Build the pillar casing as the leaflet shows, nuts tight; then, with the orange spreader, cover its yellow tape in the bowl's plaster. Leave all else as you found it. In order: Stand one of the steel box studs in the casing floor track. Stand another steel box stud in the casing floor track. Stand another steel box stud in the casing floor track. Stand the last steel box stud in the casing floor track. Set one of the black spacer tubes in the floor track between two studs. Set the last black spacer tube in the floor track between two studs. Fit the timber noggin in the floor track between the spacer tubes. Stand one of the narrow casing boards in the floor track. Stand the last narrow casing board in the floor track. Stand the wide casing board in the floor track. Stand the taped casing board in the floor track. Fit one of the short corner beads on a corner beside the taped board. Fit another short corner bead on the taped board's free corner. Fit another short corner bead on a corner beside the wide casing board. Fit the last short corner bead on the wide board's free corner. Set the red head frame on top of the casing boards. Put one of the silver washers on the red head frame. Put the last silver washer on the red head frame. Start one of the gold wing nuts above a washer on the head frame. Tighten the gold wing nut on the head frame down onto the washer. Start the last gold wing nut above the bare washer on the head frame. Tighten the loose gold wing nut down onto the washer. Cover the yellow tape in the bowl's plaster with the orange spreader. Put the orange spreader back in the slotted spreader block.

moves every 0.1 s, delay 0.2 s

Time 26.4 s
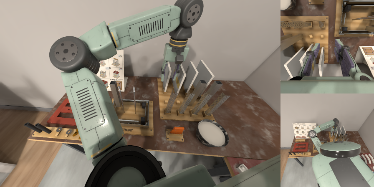C547 R540572346499600500400499509046e456534315 E483547

R560502502
R560502502
R552502502
R542502502
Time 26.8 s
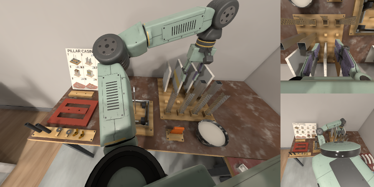C547 R567573347499600500400499509046e480535325 E483547

R532501502
R523501502
R513501501
hold
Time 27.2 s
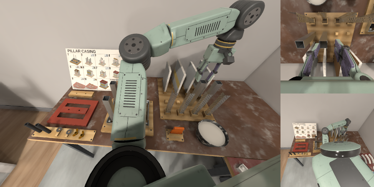C547 R583574347499600500400499509046e498536327 E483547

hold
R499500501
hold
R500504500
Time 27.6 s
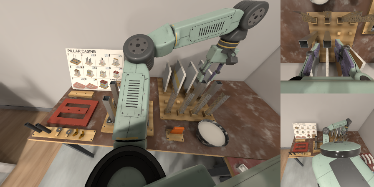C547 R586574347500600500400500509046e501536327 E483547

R500511500
R500519501
R500524501
R500521500
